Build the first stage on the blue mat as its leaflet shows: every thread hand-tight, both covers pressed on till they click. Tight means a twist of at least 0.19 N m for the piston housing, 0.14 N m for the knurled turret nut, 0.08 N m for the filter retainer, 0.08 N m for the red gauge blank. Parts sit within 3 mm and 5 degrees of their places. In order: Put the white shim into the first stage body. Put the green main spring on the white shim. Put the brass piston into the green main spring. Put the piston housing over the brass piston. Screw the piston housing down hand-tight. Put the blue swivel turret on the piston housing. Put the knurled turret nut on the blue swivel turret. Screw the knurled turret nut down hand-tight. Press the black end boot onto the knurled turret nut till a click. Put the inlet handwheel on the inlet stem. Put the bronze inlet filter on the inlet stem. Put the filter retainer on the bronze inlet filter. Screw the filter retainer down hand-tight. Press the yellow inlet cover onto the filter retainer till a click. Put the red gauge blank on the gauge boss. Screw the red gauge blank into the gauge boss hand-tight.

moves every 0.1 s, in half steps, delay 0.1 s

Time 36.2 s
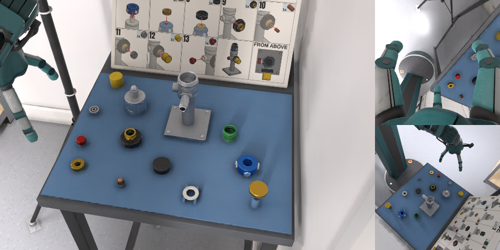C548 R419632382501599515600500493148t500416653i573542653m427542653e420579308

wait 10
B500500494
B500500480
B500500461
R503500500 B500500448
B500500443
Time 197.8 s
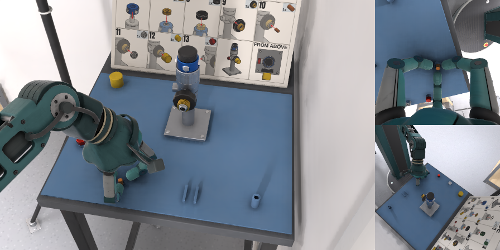C548 R469651348500600501410500457020t500481637i516509636m484509637e419589284

Rt500501499i498499499m502499499
Rt500503498i495497497m504498497
Rt500502500i498499500m502499500
Rt500504501i497498501m503498501
Ri498499502
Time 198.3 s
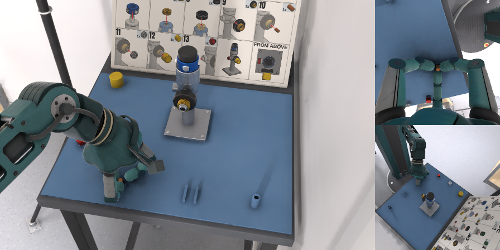C548 R469651348500600501410500457013t500484636i512507636m488507636e419589284

Rt500504501i497498501m504498501
Rt500504500i496498500m504498500
Rt500505500i496497500m504498500
Rt500501499i499499499m501499499
Rt500502498i496498497m504498497
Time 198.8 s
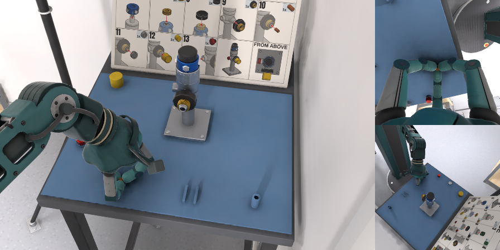C548 R469651348500600501410500457005t500489637i509505637m491505637e419589284

Rt500502497i495497496m505497496
Ri496498496
Rm504498497
Ri496498497
hold
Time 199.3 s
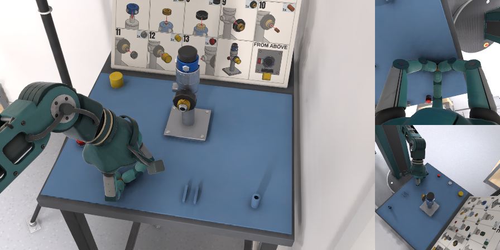C548 R469651348500600501410500457004t500489636i509505636m492505636e419589284

R500498500
R500488500
R500478500
R502480501502502504500
R507484501507508508500
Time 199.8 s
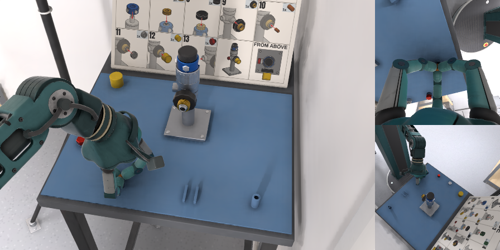C548 R469648348500600501410500457004t500489636i509505636m492505636e419589283

R516482502516518518500
R523478503525528527500
R527474501531534535500
R528474500534538537500
R530474498534538537500
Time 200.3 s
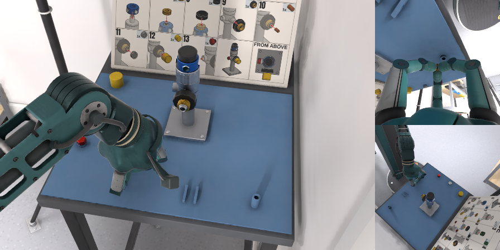C548 R474642349480595524404485477004t500489636i509505636m492505636e421589285

R530476498536538536500
R528478500536540536500
R529478502536542536500
R528480504536542536500
R526482505534542534500
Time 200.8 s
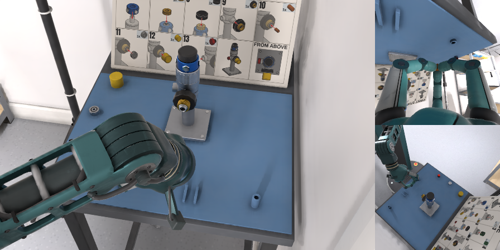C548 R482635350467571563410456502004t500489636i509505636m492505636e425589286

R524484509534542534500
R524484511535542533500
R523488516535544533500
R522488520534544534500
R523490526535544533500
